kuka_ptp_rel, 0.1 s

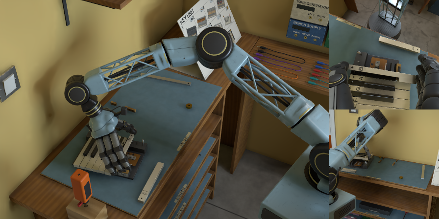R joints 1 65 58 69 -35 102 -69, 669 308 92, -52 -21 -83, -50 86 10, 152, tips 0 -101 170, 30 94 176, 0 95 175, -30 98 174. Torso joints 445. Camera -124 1021 1223, 49 -57 -67, -76 -65 0

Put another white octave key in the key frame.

PTP_REL {A1 0.15, A2 0.39, A3 0.21, A4 0.27, A5 -0.40, A6 -0.30, A7 0.21}
